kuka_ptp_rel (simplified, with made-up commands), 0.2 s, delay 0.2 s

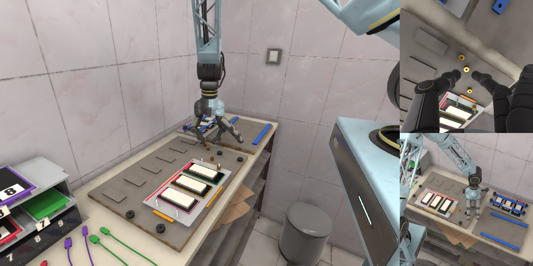R joints -3 46 -41 119 54 36 84, 543 -279 66, -1 0 -100, -94 -34 0, 23, tips 0 -24 176, 30 123 159, 0 22 178, -30 125 157. Torso joints 481. Camera 309 418 447, 33 -84 -43, -93 -37 1

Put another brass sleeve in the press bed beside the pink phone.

PTP_REL {A1 0.50, A2 0.63, A3 0.75, A4 -0.15, A5 0.72, A6 -0.57, A7 -0.53}
GRIP(23.5)
